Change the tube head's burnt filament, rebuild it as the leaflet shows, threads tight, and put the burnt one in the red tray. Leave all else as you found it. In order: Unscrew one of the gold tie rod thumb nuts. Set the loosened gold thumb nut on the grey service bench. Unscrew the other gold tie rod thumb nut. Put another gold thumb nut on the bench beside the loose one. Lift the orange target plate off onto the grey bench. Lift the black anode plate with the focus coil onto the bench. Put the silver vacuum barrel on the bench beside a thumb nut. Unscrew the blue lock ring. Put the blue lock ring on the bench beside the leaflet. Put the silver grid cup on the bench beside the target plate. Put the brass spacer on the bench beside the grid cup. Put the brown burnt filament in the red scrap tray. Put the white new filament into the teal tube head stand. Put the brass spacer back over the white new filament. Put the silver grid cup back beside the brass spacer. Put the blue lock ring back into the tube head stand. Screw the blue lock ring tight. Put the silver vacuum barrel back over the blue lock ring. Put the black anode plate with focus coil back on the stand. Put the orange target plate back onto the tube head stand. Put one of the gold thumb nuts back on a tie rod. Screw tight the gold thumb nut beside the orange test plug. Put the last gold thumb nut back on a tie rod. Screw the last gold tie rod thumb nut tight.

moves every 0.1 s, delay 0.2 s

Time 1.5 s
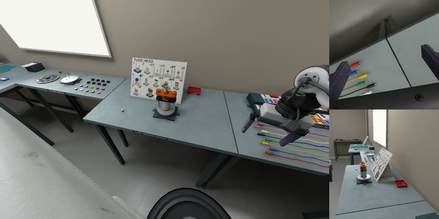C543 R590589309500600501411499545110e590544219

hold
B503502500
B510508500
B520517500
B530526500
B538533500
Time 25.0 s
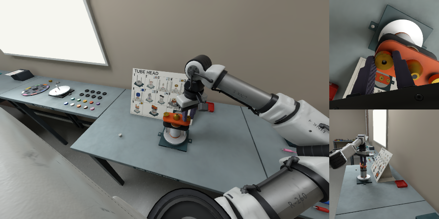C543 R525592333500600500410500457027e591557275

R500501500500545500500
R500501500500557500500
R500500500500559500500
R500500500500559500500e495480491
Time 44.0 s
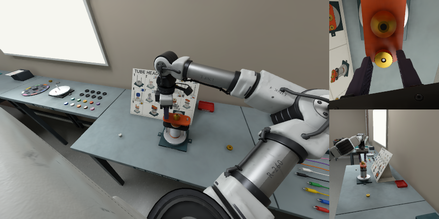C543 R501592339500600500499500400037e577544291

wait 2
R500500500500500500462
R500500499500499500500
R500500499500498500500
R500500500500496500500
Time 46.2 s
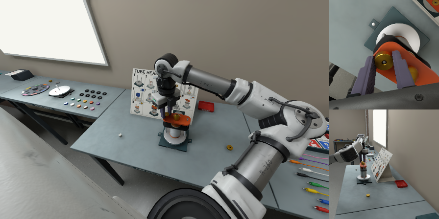C543 R501593339500600500572500569027e579553295

R500500499499441500500e500500500
R500500499499441500500e499502502
R500500499499441500500e499499500
R500500499499441499500e499502502
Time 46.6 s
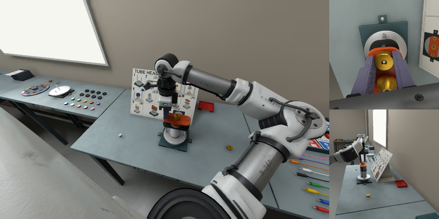C543 R501593339500600500490500599027e579553295

R500500499499441499500e499499501
R500500499499441499500e500502502
R500501499499442500500e500499500
R500501499499442500500e499501501
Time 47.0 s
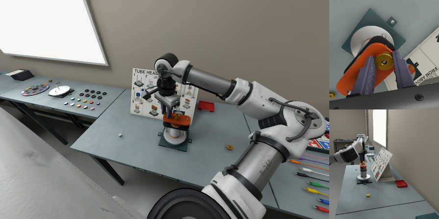C543 R501593339500600501421499561026e579553295

R500501499499441499500e499495499
R500501499499441499500e499502502
R500501499499441499500e499501502
R500501499499445499500e499502502
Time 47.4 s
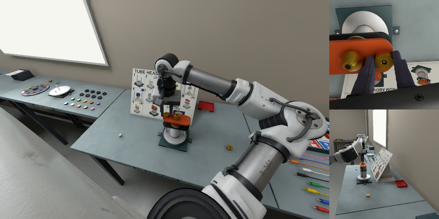C543 R501593339499600501401499486026e579553295

R500501499499463499500
hold
hold
hold
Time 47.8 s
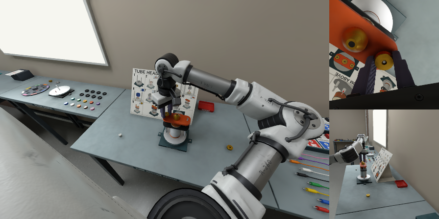C543 R501593339499600500421500438026e579554295

R500501499500502500510
R500501499500507500509
R500501499500526499500
R500501499500545499500
R500500500500557500500e497473488
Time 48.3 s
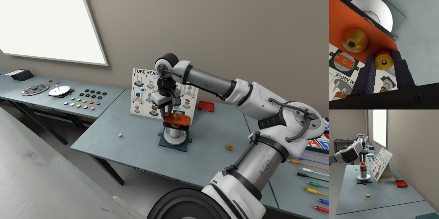C543 R501593339500600500414500449036e579553295

R500500500500559501500
R500499501500559500500e498488495
R500500500501559500500e500502501
R500500500501559500500e501502500
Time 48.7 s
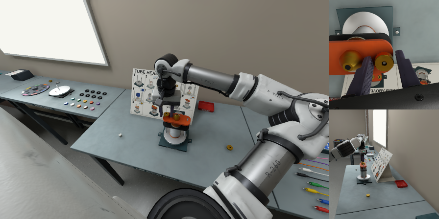C543 R501593339500600500403500525035e578544291

R500500500501559500500e501503501
R500499500500559500500
R500500501500559500500e500501501
R501500500500559500500e500499499
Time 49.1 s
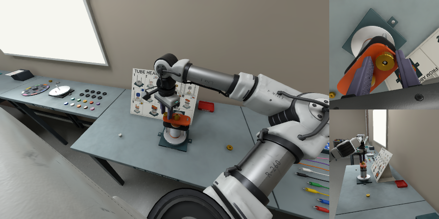C543 R501593339500600500451500587035e578545291

R500501500501559501500e501505501
R500500500501559500500e501503501
R499500500500559500500e500500501
R500500500500559500500e499498500
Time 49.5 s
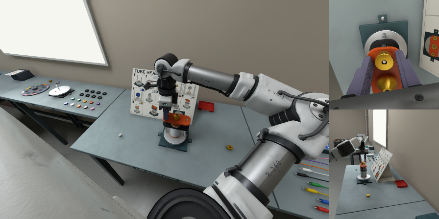C543 R501593339500600500530500595035e578545291

R500500500500559500500e499496498
R500500500501558500500e500502501
R500500500501559500500e500500500
R500500500500559500500e500503502
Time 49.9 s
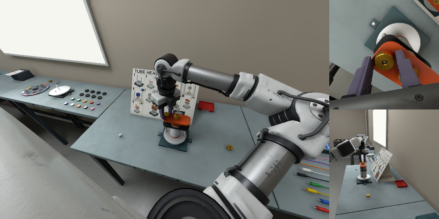C543 R501593339500600500590500544035e578544291

R500500500500559500500e499497499
R500500500500558500500e500500500
R500500500500559500500e500500500
R500500500500559500500e500500500
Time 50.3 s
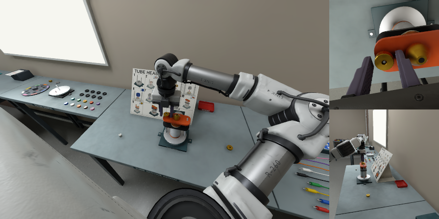C543 R501593339500600500594500465035e578544291

R500500500500559500500e500502501
R500500499500559500500e499496498
R500500500501555500500e499494497
R500500500500536499500
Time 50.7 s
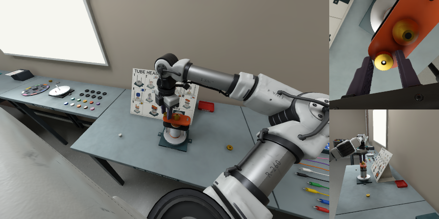C543 R501593339500600500539500408035e578544291

R500500500500515500500
R500500500500503500500e500502501
hold
hold
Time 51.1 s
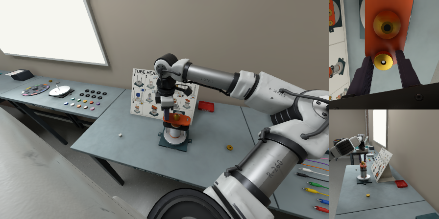C543 R501593339500600500508500400035e578543290

hold
R500500500500499500464
R500500500500498500500
R500500500500495500500
R500500500500490500500
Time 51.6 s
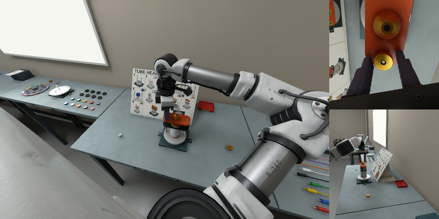C543 R501593339500600500509500400033e578543291

R500500500499473500500
R500500500499455500500
R500500500499444500500e503525512
R500500500499442500500
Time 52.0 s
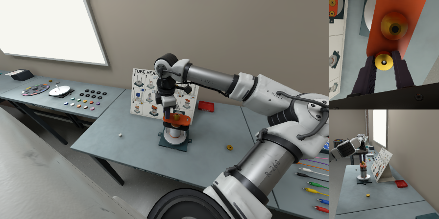C543 R501593339500600500533500406026e578545292

R500500500499442500500e501511505
R500500500500442500500e499503502
R500500500500441500500e500498499
R500500500500441500500e500502501
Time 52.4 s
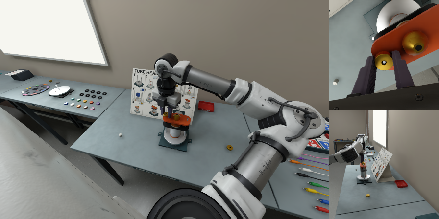C543 R501593339500600500591500458026e579553295

R500500500500441500500e500498499
R500500500500442500500e499501501
R500500500499442499500e499497500
R500500500499441499500e499495499
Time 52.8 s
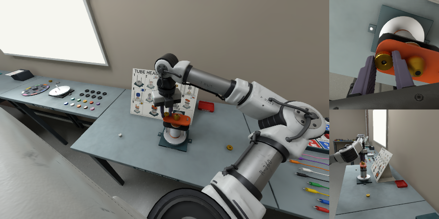C543 R501593339500600500589500545026e579553295

R500500500500441500500e500498499
R500500500500441500500e500500500
R500500500500442500500e500503501
R500500500499442500500e500500500
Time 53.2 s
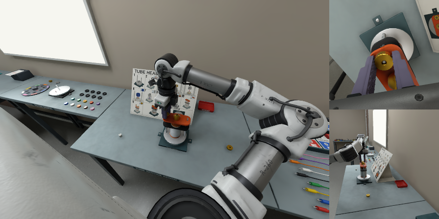C543 R501593339500600500529500596026e579553295

R500500500499441500500e500502501
R500500500499441500500e500499500
R500500500499441500500e499500501
R500500499499442500500e499498500
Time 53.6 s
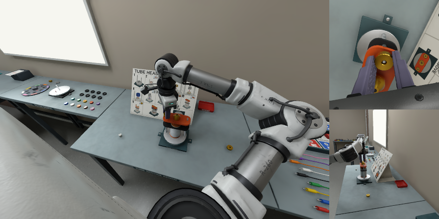C543 R501593339500600500451499587026e579553295

R500500499499442499500e499502502
R500500499499441499500e499499501
R500500499499441499500e499501502
R500499499499441499500e499495499
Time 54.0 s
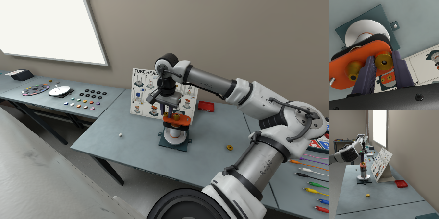C543 R501593339500600500403499525026e579553295

R500499499499441499500e499501502
R500499499499445499500
R500499499500464500500
R500500499500485500500
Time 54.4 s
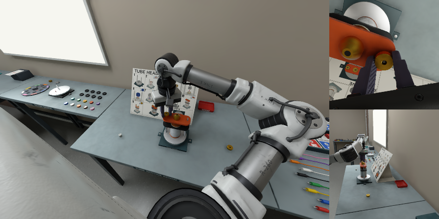C543 R501593339500600500414500449026e579555296

hold
hold
R500500500500500500500
hold
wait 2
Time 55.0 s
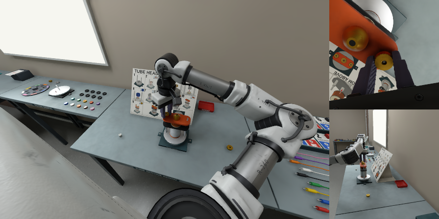C543 R501593339500600500422500437026e579557297

R500500500500502500510
R500500499500508500500
R500500499500526500500
R500500499500545500500
R500499500500556500500
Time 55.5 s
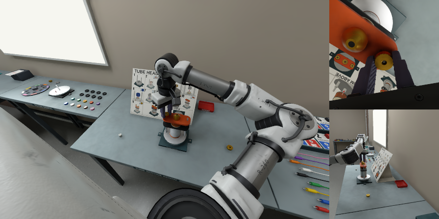C543 R501593339500600500418500443026e579556297

R500499500500559500500e497471487
R500500500500559500500e497475488
R500500500500559500500e498488494
R500500500501559500500e500501500
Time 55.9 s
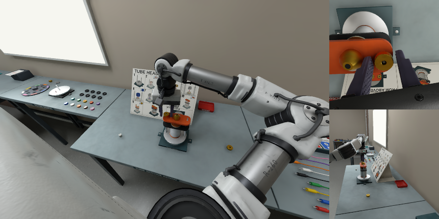C543 R501593339500600500403500525036e578545292

R500500501501559500500e501501500
R500500500500559500500e501503502
R500500500500559500500e499497499
R500500500500559500500e500500500
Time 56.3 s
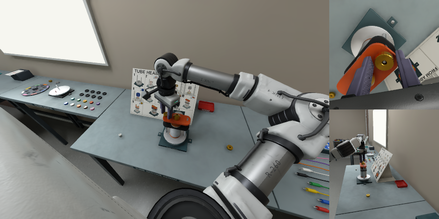C543 R501593339500600500443500582036e578545291

R500500500501559500500e500498498
R500500500501558500500e501502500
R500500500500558500500e501502501
R500500500500559500500e500499500
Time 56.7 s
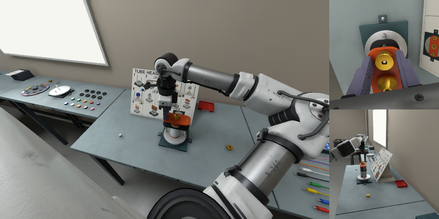C543 R501593339500600500530500595036e578544291

R500500500500559500500e500499500
R500500500501559500500e499497498
R500500500501559500500e500502501
R500500500500559500500e500500500
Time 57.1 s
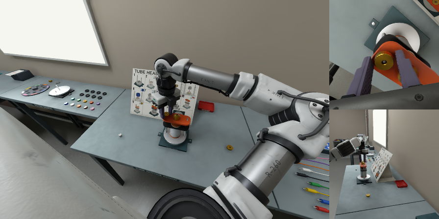C543 R501593339500600500590500544036e578544291

R500500500500559500500e500502502
R500500500500559500500e499497499
R500500500500559500500e500499499
R500500500500559500500e500501500
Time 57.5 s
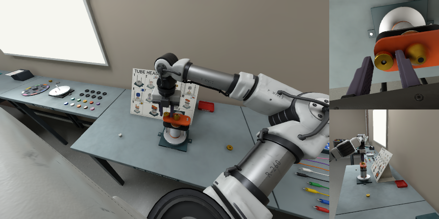C543 R501593339500600500594500465036e578544291

R500500500500559500500e500500500
R500500500501559500500e501503501
R500500500501555500500e500498499
R500500500500536500500
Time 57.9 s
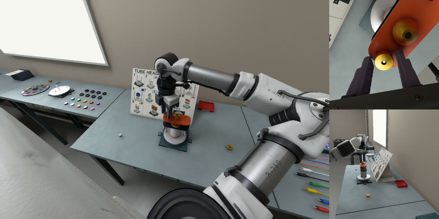C543 R501593339500600500539500408036e578544291

hold
hold
R500500500500500500500
hold
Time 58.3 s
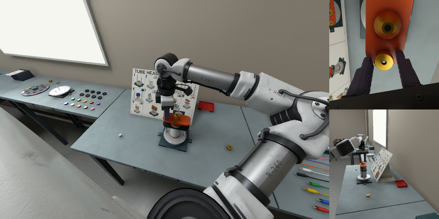C543 R501593339500600500508500400036e578543291

hold
R500500499500499500464
R500500499500498500500
R500500500500495500500
R500500499500490500500
R500500499500473500500
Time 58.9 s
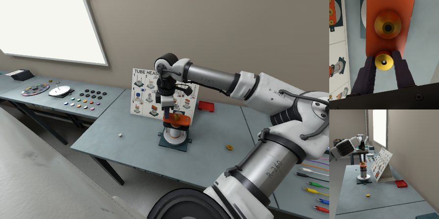C543 R501593339500600500511500401026e578543291

R500500499499455500500e502522511
R500500499499444500500
R500500499499441500500
R500500499500441500500e500509505
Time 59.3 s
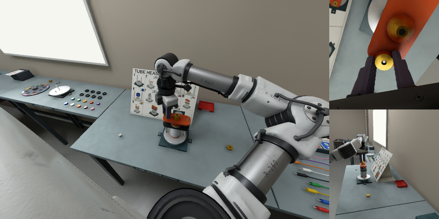C543 R501592339500600500559500419026e578550294

R500500499500441500500e500504502
R500500499500441500500e498497500
R500500499499441499500e499496499
R500500500499441499500e499497500
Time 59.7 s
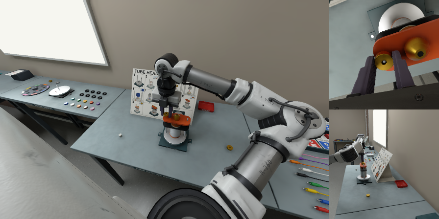C543 R501593339500600500599500487026e579553295

R500500500499441500500e499498500
R500500500500441500500e500502501
R500500500500442500500e500500500
R499500500500442500500e500502501
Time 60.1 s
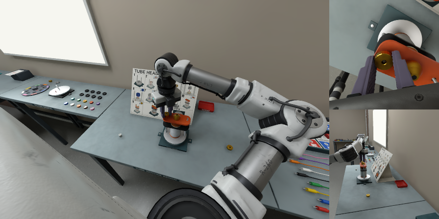C543 R501593339500600500584500555026e578552295

R499500500500442500500e500500500
R499500500499441500500e500501501
R499500500499441500500e500499500
R499500499499441500500e500501501
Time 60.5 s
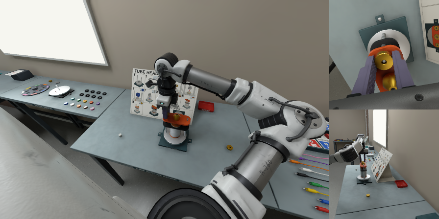C543 R501593339500600500509500600026e579553295

R499500499500441500500e500497498
R499500499499441500500e500502501
R499500499499442500500e500498499
R499500499499442500500e500503502
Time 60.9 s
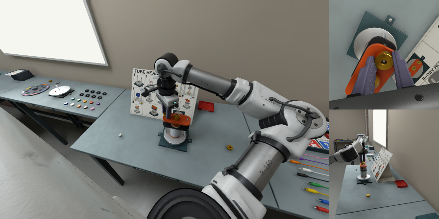C543 R501592339500600501442499582026e579553295

R499500499499441500500e500499500
R499500499499441500500e500504502
R500500499499441500500e499498500
R500499499499441499500e499503503
